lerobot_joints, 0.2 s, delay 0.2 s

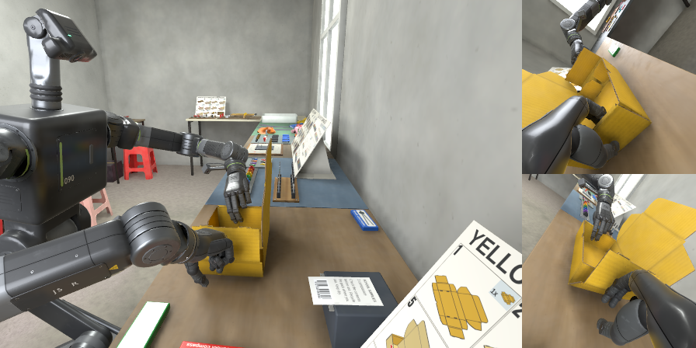R joints 55 61 -46 105 103 -56 -40, 490 -204 57, 10 24 -96, 38 89 26, 24, tips 15 27 124, 23 66 126, 6 67 125, -10 40 66, -22 39 59. L joints 72 51 -69 103 103 -50 -59, 502 109 37, 26 -21 -94, 5 98 -21, 10, tips 15 -33 124, 23 -58 124, 6 -59 124, -10 -44 55, -22 -42 51. Torso joints 192. Base. Camera 631 -732 421, -7 96 -28, 100 7 0
{"right_j1.pos": 55.4, "right_j2.pos": 61.4, "right_j3.pos": -46.1, "right_j4.pos": 105.1, "right_j5.pos": 103.2, "right_j6.pos": -55.6, "right_j7.pos": -39.5, "right_grip.pos": 25, "right_thumb_x.pos": 14.6, "right_thumb_y.pos": 27.2, "right_thumb_z.pos": 124.2, "right_index_x.pos": 23.5, "right_index_y.pos": 66.5, "right_index_z.pos": 125.9, "right_middle_x.pos": 6.1, "right_middle_y.pos": 66.5, "right_middle_z.pos": 125.2, "right_ring_x.pos": -9.8, "right_ring_y.pos": 40.3, "right_ring_z.pos": 65.8, "right_little_x.pos": -21.7, "right_little_y.pos": 39.2, "right_little_z.pos": 59.1, "left_j1.pos": 71.7, "left_j2.pos": 50.9, "left_j3.pos": -68.6, "left_j4.pos": 102.5, "left_j5.pos": 103.0, "left_j6.pos": -49.7, "left_j7.pos": -58.5, "left_grip.pos": 11, "left_thumb_x.pos": 14.6, "left_thumb_y.pos": -33.2, "left_thumb_z.pos": 123.8, "left_index_x.pos": 23.4, "left_index_y.pos": -58.0, "left_index_z.pos": 124.3, "left_middle_x.pos": 6.2, "left_middle_y.pos": -58.7, "left_middle_z.pos": 123.8, "left_ring_x.pos": -10.2, "left_ring_y.pos": -43.8, "left_ring_z.pos": 55.4, "left_little_x.pos": -21.9, "left_little_y.pos": -41.8, "left_little_z.pos": 50.5, "t1.pos": 191.5, "forward.pos": 0.0, "left.pos": 0.0, "turn_left.pos": 0.0}

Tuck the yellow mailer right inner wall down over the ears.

{"right_j1.pos": 61.5, "right_j2.pos": 52.1, "right_j3.pos": -46.1, "right_j4.pos": 99.0, "right_j5.pos": 108.1, "right_j6.pos": -66.4, "right_j7.pos": -47.7, "right_grip.pos": 27, "right_thumb_x.pos": 14.6, "right_thumb_y.pos": 26.5, "right_thumb_z.pos": 124.9, "right_index_x.pos": 23.9, "right_index_y.pos": 68.4, "right_index_z.pos": 126.3, "right_middle_x.pos": 6.1, "right_middle_y.pos": 66.7, "right_middle_z.pos": 125.2, "right_ring_x.pos": -9.8, "right_ring_y.pos": 40.2, "right_ring_z.pos": 65.3, "right_little_x.pos": -21.4, "right_little_y.pos": 39.2, "right_little_z.pos": 58.8, "left_j1.pos": 71.4, "left_j2.pos": 50.9, "left_j3.pos": -68.7, "left_j4.pos": 102.3, "left_j5.pos": 103.0, "left_j6.pos": -49.7, "left_j7.pos": -58.8, "left_grip.pos": 7, "left_thumb_x.pos": 15.5, "left_thumb_y.pos": -36.4, "left_thumb_z.pos": 122.8, "left_index_x.pos": 23.4, "left_index_y.pos": -57.2, "left_index_z.pos": 124.3, "left_middle_x.pos": 6.2, "left_middle_y.pos": -58.0, "left_middle_z.pos": 123.7, "left_ring_x.pos": -9.9, "left_ring_y.pos": -43.6, "left_ring_z.pos": 55.2, "left_little_x.pos": -22.2, "left_little_y.pos": -41.8, "left_little_z.pos": 50.3, "t1.pos": 191.4, "forward.pos": -0.1, "left.pos": -0.2, "turn_left.pos": 0.0}
